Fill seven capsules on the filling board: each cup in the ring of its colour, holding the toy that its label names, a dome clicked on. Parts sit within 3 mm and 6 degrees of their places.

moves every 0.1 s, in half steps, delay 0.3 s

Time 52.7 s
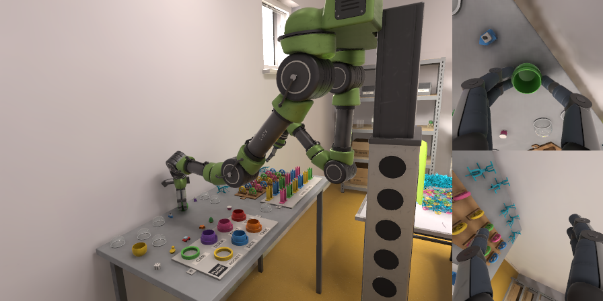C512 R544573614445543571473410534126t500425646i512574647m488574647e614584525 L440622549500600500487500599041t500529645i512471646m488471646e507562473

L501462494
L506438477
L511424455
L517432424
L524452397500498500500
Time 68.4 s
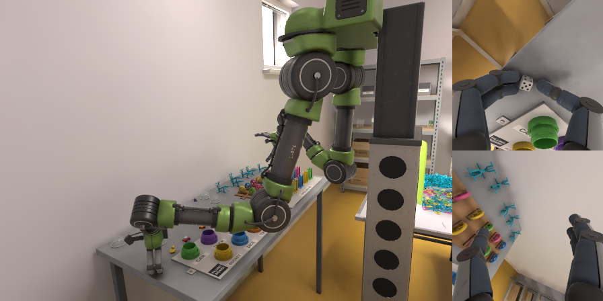C512 R544573614445543571473410534126t500425646i512574647m488574647e613584526 L436629440500600500486500599025t500521629i512480631m488480631e524580431

L502496499
Li500505500m500505500
Lt500495500i500505500m500505500
Lt500495500i500505500m500505500
Lt500495500i500505500m500505500
Lt500500499i500501500m500505500
Lt500501500m500505500
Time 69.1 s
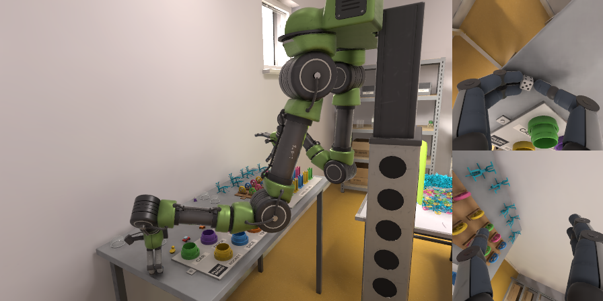C512 R544573614445543571473410534126t500425646i512574647m488574647e613584526 L437628440500600500486500599015t500517630i512485631m488485631e525580431

Li500500499m500505499
Lm500505500
Lt500497498i500502499m500500499
Lt500495497i500504498m500500499
hold
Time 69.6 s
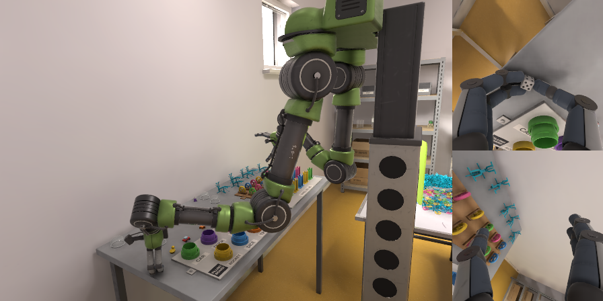C512 R544573614445543571473410534126t500425646i512574647m488574647e613584526 L437628440500600500486500599009t500516630i512487631m488492631e525580431

Lt500497499i500504499
Lt500499500i500503499
hold
L502488500
L502472500
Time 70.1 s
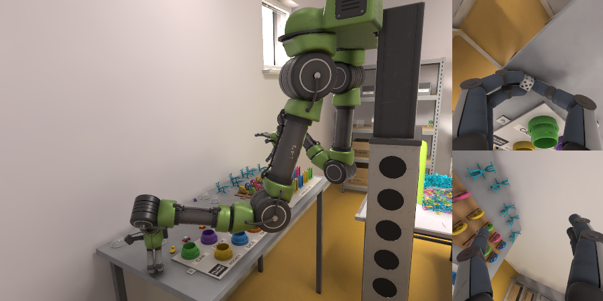C512 R544573614445543571473410534126t500425646i512574647m488574647e613584526 L437628440500600500486500599007t500514628i512487631m488493630e525580431

L511446505500504500500
L530424512500508500500
L556418524500512500500
L585432538500518500500
L607456549500522500500t500498499i500504498
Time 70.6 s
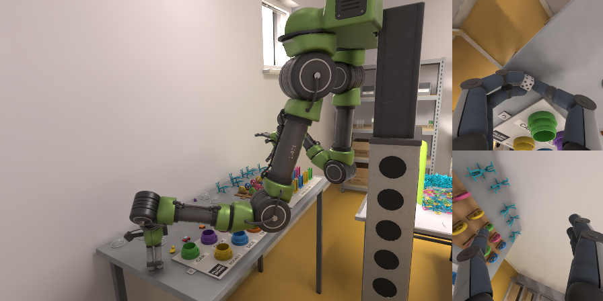C512 R544573614445543571473410534126t500425646i512574647m488574647e613584526 L437625440500600500487500599007t500514629i512487631m488493630e524580431

L621478553500524500500t500497499
L624492556500524500500
L626498556500526498500
L626500556500526498500
L626500556500526498500
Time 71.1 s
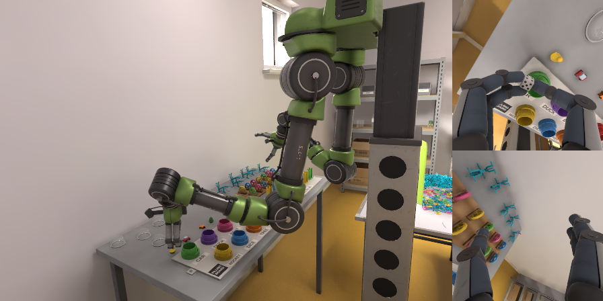C512 R544573614445543571473410534126t500425646i512574647m488574647e613584526 L454612448499600500500500600007t500514629i512487631m488493630e537583433

L627500554500524498500
L625500554500522498500
L617506552500520498500
L604514546502516499500
L580524534502512499500
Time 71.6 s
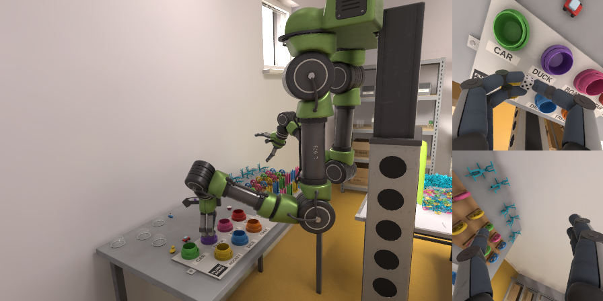C512 R544573614445543571473410534126t500425646i512574647m488574647e613584526 L481612460499600500518501598007t500514629i512487631m488493630e559584432

L550530521
L527528509t500499499i500502499
L510520502t500501500i500501500
L504512501500500500500t500502500i500498500m500498500
L502506500t500503500i500497500m500497500
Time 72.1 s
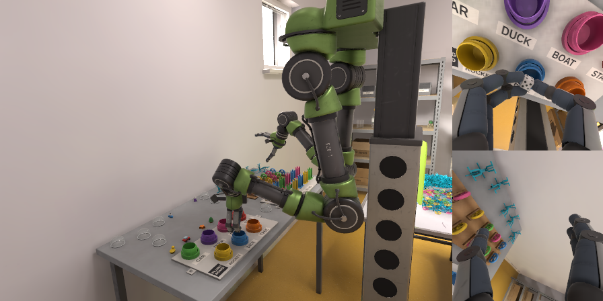C512 R544573614445543571473410534126t500425646i512574647m488574647e613584526 L501615469500600500529500596007t500514629i512487631m488493630e575581425

Lt500504500i500496500m500495500
Lt500505500i500494500m500490500
L500500498t500503500i500496499
hold
Lm500497501
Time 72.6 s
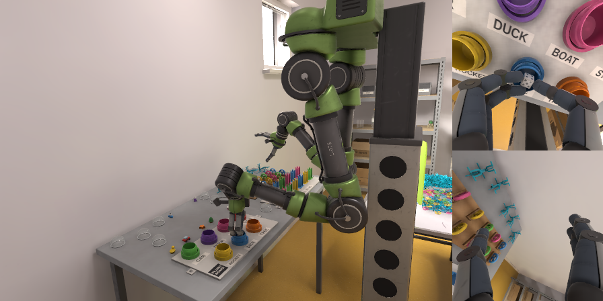C512 R544573614445543571473410534126t500425646i512574647m488574647e613584526 L502618470500600500530500595013t500517629i512485631m488490630e576580424

hold
hold
hold
L500488500t500505501i500496501m500495500
L497476503
L479470519500498500500t500504500
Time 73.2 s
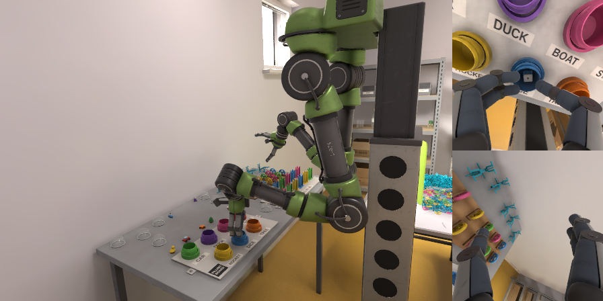C512 R544573614445543571473410534126t500425646i512574647m488574647e613584526 L502618470500600500530500596022t500520629i512481630m488482631e576580424

L460474537500494500500i500498500
L436482558500488500500
L421488571500482500500
L412494579500478500500
L409496583502476500500
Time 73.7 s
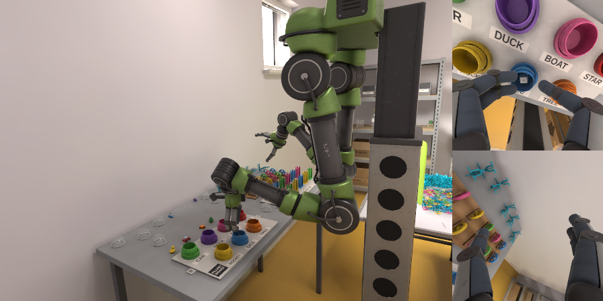C512 R544573614445543571473410534126t500425646i512574647m488574647e613584526 L498614474500600500528500596031t500525629i512477631m488477631e571582426

L409500583502476500500
L412502581501478502500
L420506573501482502500
L433512562501486502500
L454520542
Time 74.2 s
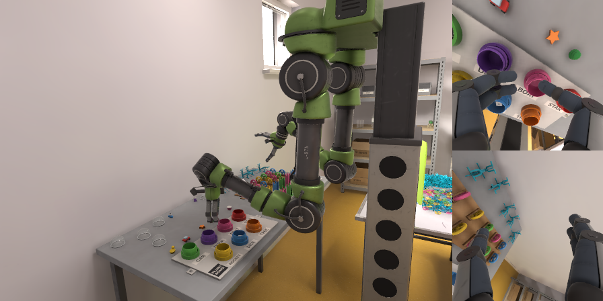C512 R544573614445544571473410534126t500425646i512574647m488574647e613584526 L479613491501600500512500599031t500525629i512477631m488477631e551584434

L473526524
L489522510
L497514503
L500506500
hold
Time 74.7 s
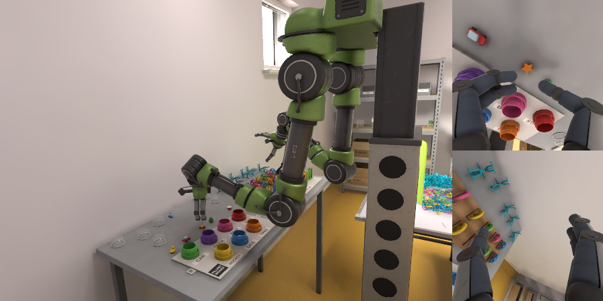C512 R544573614445544571473410534126t500425646i512574647m488574647e613584526 L467617502500600500504500600031t500525629i512477631m488477631e538583441

hold
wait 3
L500510498
L501524496
L501538496
L501546496
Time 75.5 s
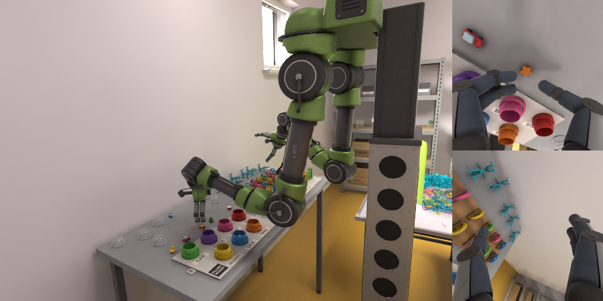C512 R544573614445543571473410534126t500425646i512574647m488574647e613584526 L467619502500600500504500600031t500525629i512477631m488477631e538583441

L500542498
L500532498t500496500i500504500m500504500
L500518500t500495500i500505500m500505500
L502508500t500495500i500505500m500505500
Lt500495500i500505500m500505500
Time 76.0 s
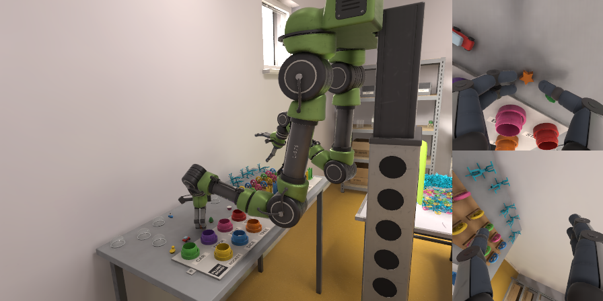C512 R544573614445543571473410534126t500425646i512574647m488574647e613584526 L467626502500600500504500600031t500525629i512477631m488477631e540583441

L502502499t500495500i500505500m500505500
Lt500495500i500505500m500505500
Lt500496501i500505500m500505500
Lt500500501i500501499m500501499
Lt500498499i500502499m500502499
